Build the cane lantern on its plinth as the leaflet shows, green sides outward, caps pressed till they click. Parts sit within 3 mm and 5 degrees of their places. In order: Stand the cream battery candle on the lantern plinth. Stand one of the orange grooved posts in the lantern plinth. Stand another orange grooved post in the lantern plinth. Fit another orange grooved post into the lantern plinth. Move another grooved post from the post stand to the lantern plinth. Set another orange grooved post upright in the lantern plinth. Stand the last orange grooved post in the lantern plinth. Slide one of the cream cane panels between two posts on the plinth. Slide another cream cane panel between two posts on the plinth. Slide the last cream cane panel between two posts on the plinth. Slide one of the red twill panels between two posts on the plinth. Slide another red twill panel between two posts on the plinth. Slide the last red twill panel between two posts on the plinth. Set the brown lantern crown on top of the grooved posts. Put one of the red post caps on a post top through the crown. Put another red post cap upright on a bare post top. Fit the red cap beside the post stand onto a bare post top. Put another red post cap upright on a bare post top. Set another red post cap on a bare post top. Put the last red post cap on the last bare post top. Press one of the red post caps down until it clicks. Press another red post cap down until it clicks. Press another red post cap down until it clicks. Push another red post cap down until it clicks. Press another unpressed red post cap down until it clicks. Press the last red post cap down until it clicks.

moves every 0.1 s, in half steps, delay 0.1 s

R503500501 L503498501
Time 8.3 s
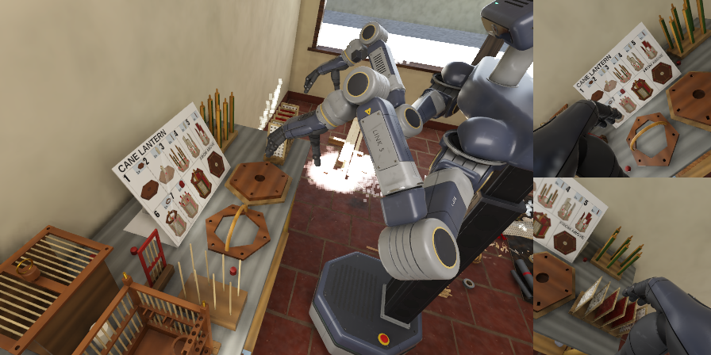C541 R558603491500600500408500538096t515488623i521606624m504606625r487607622l472604602e599592422 L524603393500600500592500462096t515512623i521394624m504394625r488393622l472396602e567591318

B504502501
B513507503
B524514507
B535520510
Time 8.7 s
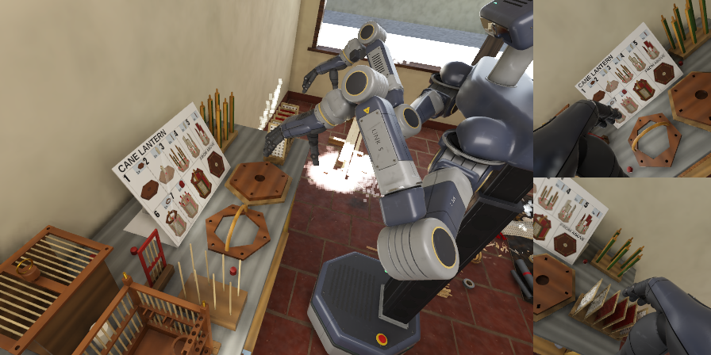C541 R552603490500600500407500537096t515488623i521606624m504606625r487607622l472604602e593592421 L520602391500600500593500463096t515512623i521394624m504394625r488393622l472396602e562591316

B544525512
B549528513
B550529513
B548528513
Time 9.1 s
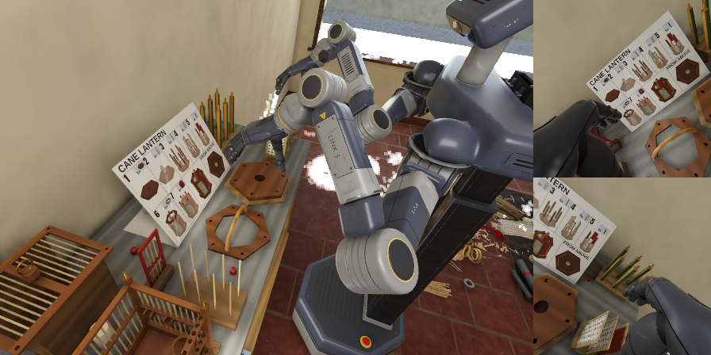C541 R524603482501600500406501533096t515488623i521606624m504606625r487607622l472604602e570592415 L495603382501600500594500467096t515512623i521394624m504394625r487393622l472396602e542591309

B544526512
R510496502 B536521510
B526515507
B514508504
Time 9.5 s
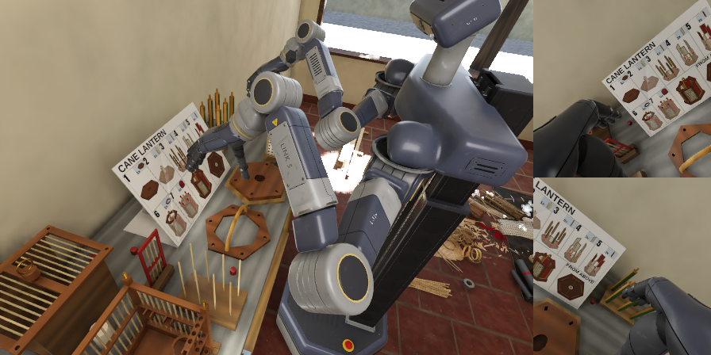C541 R505603475501600500405501531096t515488623i521606624m504606625r487607622l472604602e554592411 L479603375501600500595499469096t515512623i521394624m504394625r487393622l472396602e529591304

hold
hold
hold
hold
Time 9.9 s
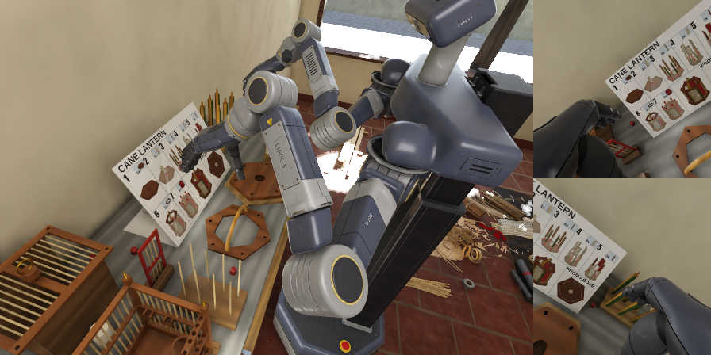C541 R504603475500600500405500530096t515488623i521606624m504606625r487607622l472604602e550592410 L478602374500600500595500470096t515512623i521394624m504394625r488393622l472396602e526591303

hold
hold
hold
hold
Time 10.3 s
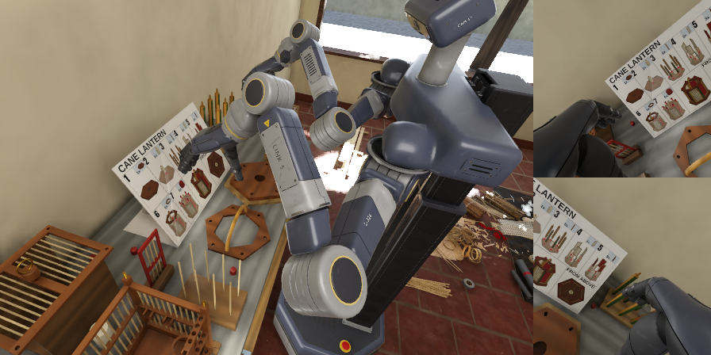C541 R502603475501600500405500530096t515488623i521606624m504606625r487607622l472604602e550592410 L477603374501600500595500470096t515512623i521394624m504394625r487393622l472396602e526591303

R505498502 L505498502
Lr500502500
Li501500500m501500500r500520501l501508504
Li502500500r501552487l503537506
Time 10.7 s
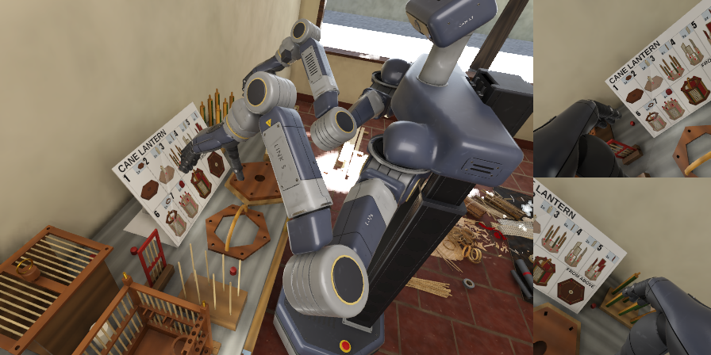C541 R503603475500600500405500530096t515488623i521606624m504606625r487607622l472604602e550592410 L477603374500600500595500470096t515512623i521394624m504394625r488400622l472398603e526591303

Li502500500m502500500r502562457l507561486
Lr502540448l506552460
Lr502513462l504525456
Lr501501488l500503475
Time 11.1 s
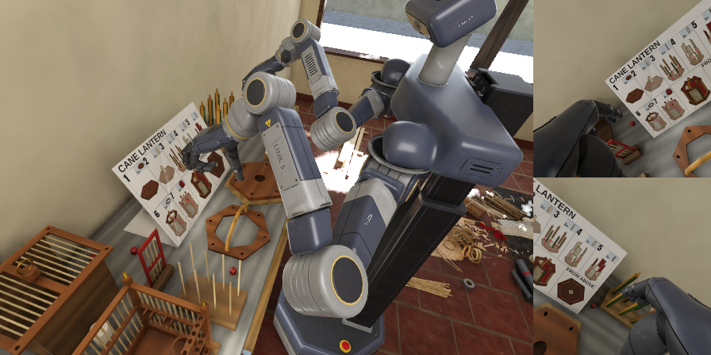C541 R503603475500600500405500530096t515488623i521606624m504606625r487607622l472604602e550592410 L477603374500600500595500470096t515512623i523394624m506394625r490460571l479462571e526591303

Lr500500498l500500492
L499498498t500496501i501507501m500504500r500500497l500500495
L486504482500494500500t500488501i501515501m500512500
L469510463500484500500i500514501m500512500
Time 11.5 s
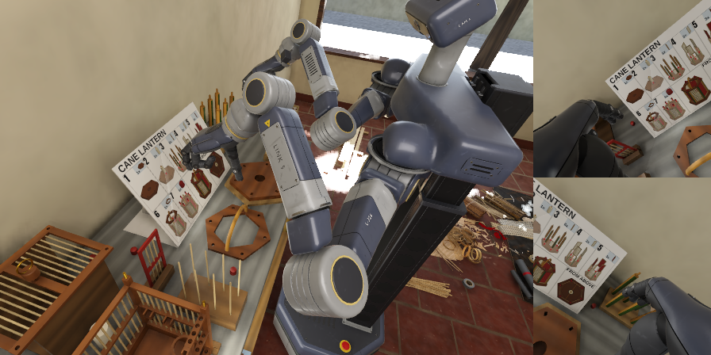C541 R503603475500600500405500530096t515488623i521606624m504606625r487607622l472604602e550592410 L476603372500600500596500471091t515507624i524403626m506399625r490460567l478461560e527592302

L450518443500472500500t500487500i500511500m500512500
L435522428500462500500t500488500i500511500m500512500e515506489
L430524421501450502500t500487500i500509500m500512500e510498493
L430522423499440503500t500494500i500504500m500505500
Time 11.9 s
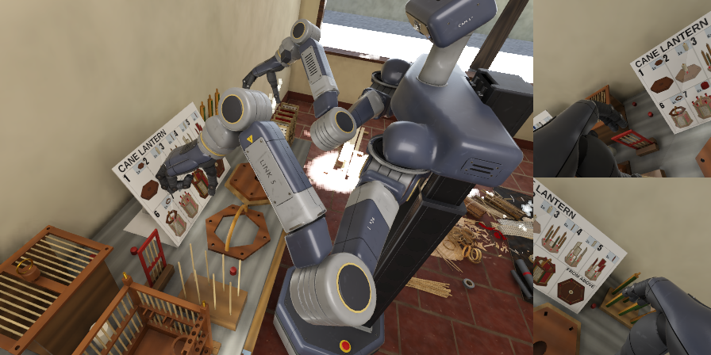C541 R503603475500600500405500530096t515488623i521606624m504606625r487607622l472604602e550592410 L462608357501600501600499499059t515491624i524418626m506415625r490460566l478461560e529593300

L438520431498436501500t500496500i500502500m500505500
L444518439498436501500t500497500i500502500m500502500
L447518442499436503500t500490499i499506499m500505499r500499498l501499498e472484521
L447518442499434503500t500498500i500502500m500502500r500499500l501500500e467484525
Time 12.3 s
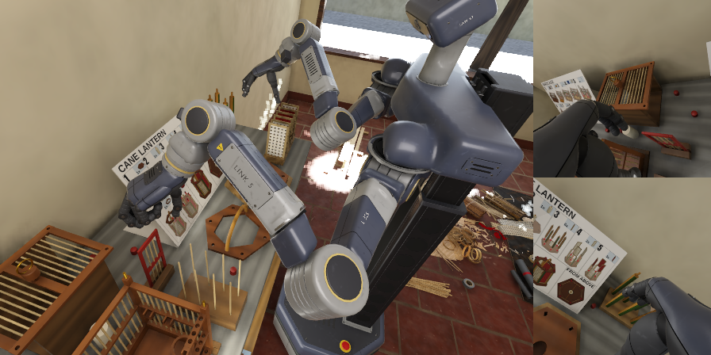C541 R503603475500600500405500530096t515488623i521606624m504606625r487607622l472604602e550592410 L450612344501600501592499540051t515486624i524420626m506419625r490460566l478461560e526592302

L443518437498434501500t500502500i500499500m501500500e463488531
L439518433498436501500m500499500r500500501l500500501e456488540
L431522425498440501500m500499500e456492545
L425524421498446501500e448492557
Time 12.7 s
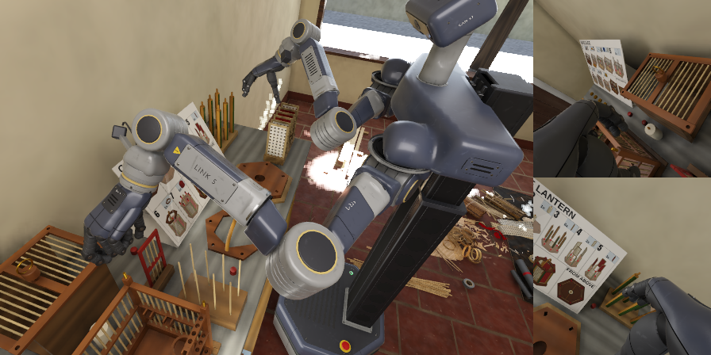C541 R503603475500600500405500530096t515488623i521606624m504606625r487607622l472604602e550592410 L435618327501600501558499582051t515486624i524421625m506420625r490460566l479461560e516589311

L432524427499458503500e454494554
L446522440499470503500e461498551
L469524463497482503500e474504535
L487524486e487510516
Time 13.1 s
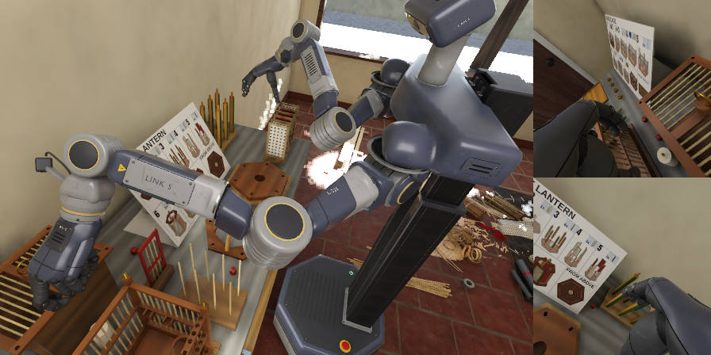C541 R503603475500600500405500530096t515488623i521606624m504606625r487607622l472604602e550592410 L423624313500600501536499593051t515486624i524421625m506420625r490460566l479461560e508588321

L497514499
L502502504500500500500
L503498503500500500500
hold
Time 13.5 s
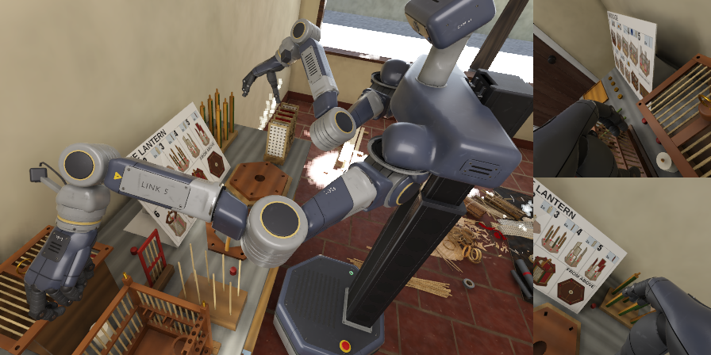C541 R503603475500600500405500530096t515488623i521606624m504606625r487607622l472604602e550592410 L422626313500600500536500593051t515486624i524421625m506420625r490460566l479461560e508589322

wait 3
L505496502
hold
L505496502
hold
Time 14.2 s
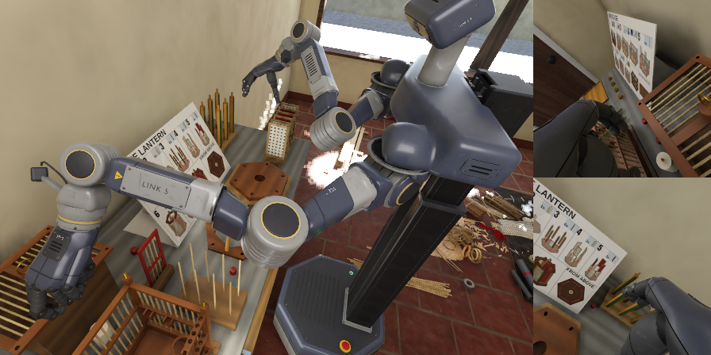C541 R503603475500600500405500530096t515488623i521606624m504606625r487607622l472604602e550592410 L422626313500600500536500593051t515486624i524421625m506420625r490460566l479461560e508589321

hold
L501522502500492500500
L498548501499482498500
L497562503499482498500
L499560503499486498500
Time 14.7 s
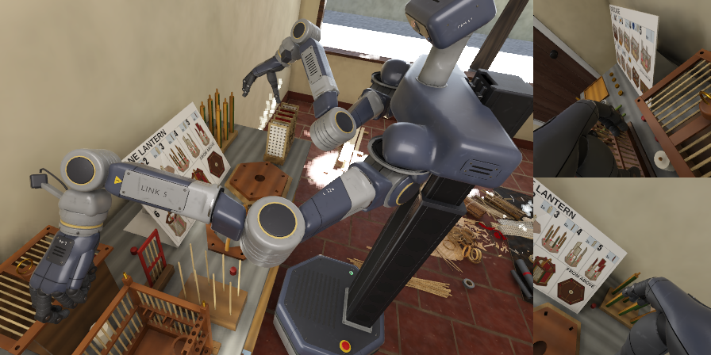C541 R503603475500600500405500530096t515488623i521606624m504606625r487607622l472604602e550592410 L422631313501600500530500595051t515486624i524421625m506420625r490460566l479461560e507591324

L503562501499492498500
L504562500
L504562500e499528507
L503560501e501524508
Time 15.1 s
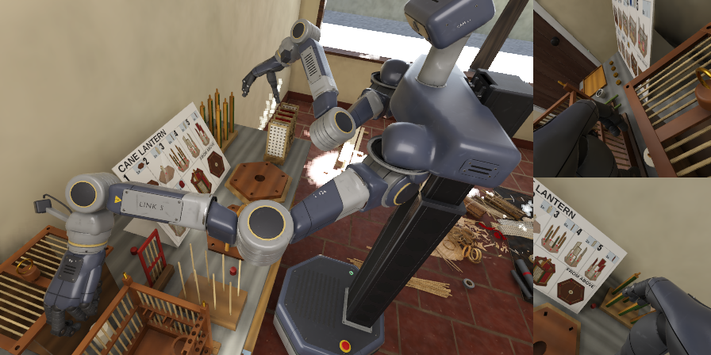C541 R503603475500600500405500530096t515488623i521606624m504606625r487607622l472604602e550592410 L421647313502600500523500597051t515486624i524421625m506420625r490460566l479461560e505600327

L503562501e500528511
L503562501t500495500i500504500m500504500e499530513
L503560501i500505500m500505500e498530516
L503558503t500495500i500505500m500505500e498524516
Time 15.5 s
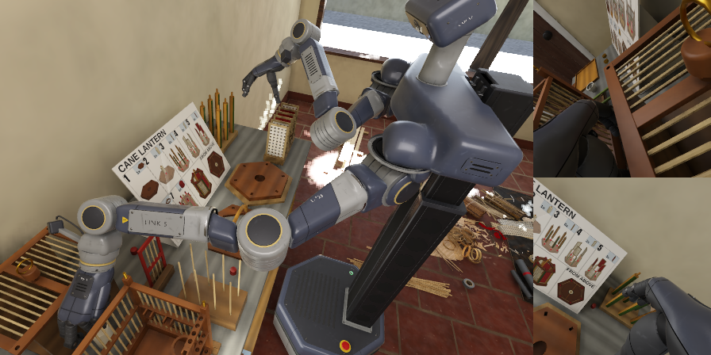C541 R503603475500600500405500530096t515488623i521606624m504606625r487607622l472604602e550592410 L421661313502600500523500597047t515484624i524423625m506422625r490460566l479461560e506606329

L503546503t500496500i500505500m500505500e498520516
L503530501t500496500i500505500m500505500e497514514
L503516501i500505500m500505500
Lt500496500i500505500m500505500
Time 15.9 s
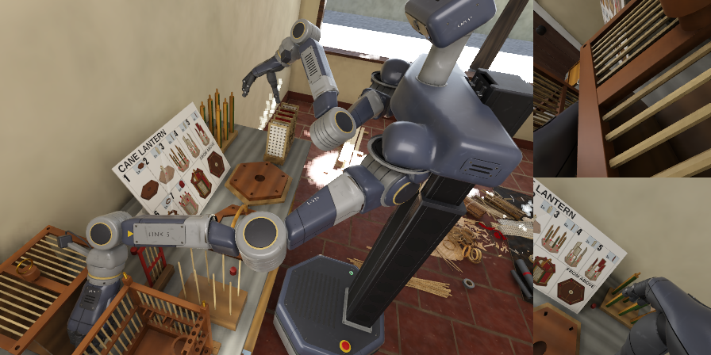C541 R503603475500600500405500530096t515488623i521606624m504606625r487607622l472604602e550592410 L421670313502600500523500597036t515480624i524428625m506428625r490460566l479461560e505609331

Lt500501500i500501500m500502500
Lt500495499i500502499r500500499l500500499
Lt501489498i499504499m500503499r500500497l500500497
Lt501485497i499506499m500505498
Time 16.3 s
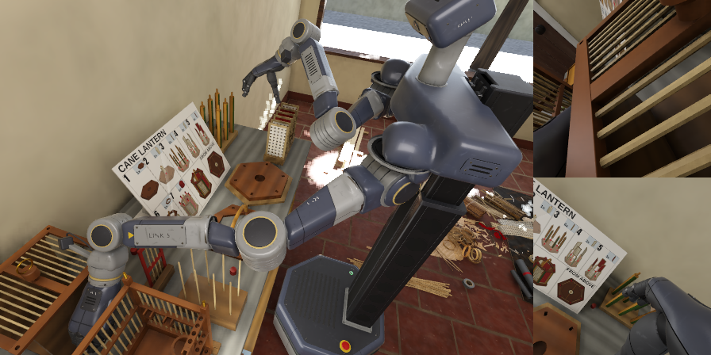C541 R503603475500600500405500530096t515488623i521606624m504606625r487607622l472604602e550592410 L421671313502600500523500597033t515479624i524431625m506430625r490460566l479461559e505609331

Lm500506498r500500497l501500497
Lt501486497i499508498m500507497r500500497
Ll501499498
Lm500507498r500500497l500499498
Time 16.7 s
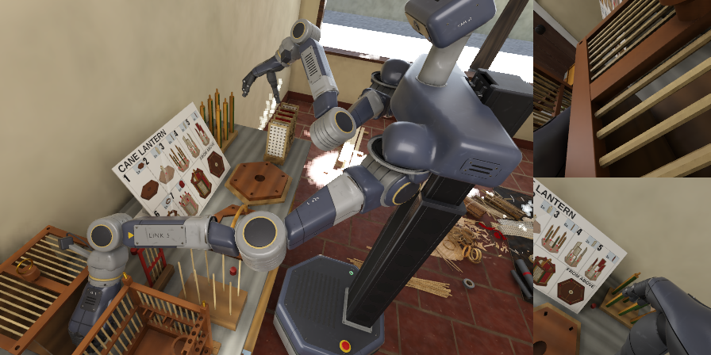C541 R503603475500600500405500530096t515488623i521606624m504606625r487607622l472604602e550592410 L421671313502600500523500597031t515478624i523431625m506431625r490460561l479461556e505609331

L505494502l500500498
L505478502r500500497l500500498
L503462501
L503446501500502500500
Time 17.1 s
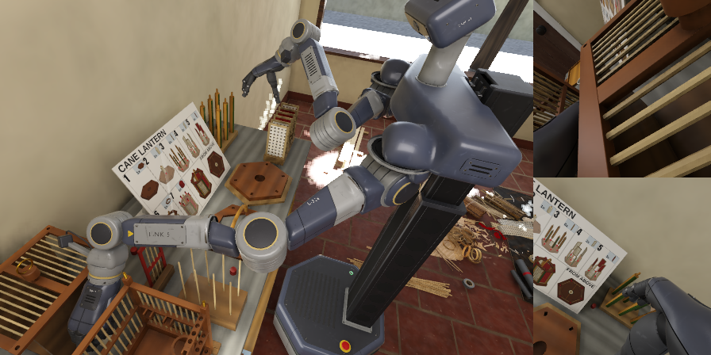C541 R503603475500600500405500530096t515488623i521606624m504606625r487607622l472604602e550592410 L421668313502600500523500597031t515478624i523431625m507431625r491460558l479460553e506608330

L505432502500506500500r499499499l500499499
L504408500500512500500
L503388501500518500500
L503374501500522500500r500499499l500499499e511444474
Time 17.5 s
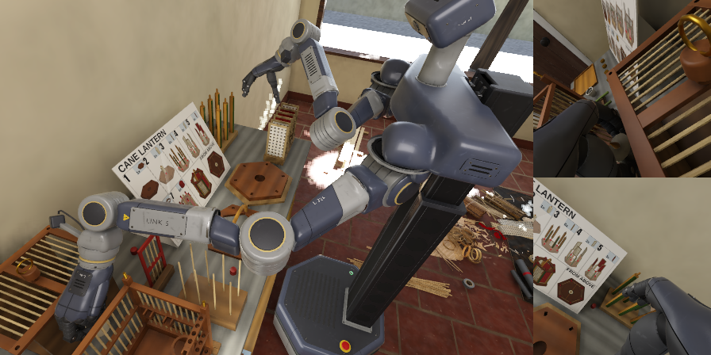C541 R503603475500600500405500530096t515488623i521606624m504606625r487607622l472604602e550592410 L421652313502600499530500595031t515478624i523431625m507431625r490459557l479459552e507603326

L505368502500524500500e511434476
L507366506500528500500e509438481
L510368513500530500500r500499499e512442486
L523380534500534500500e516446482
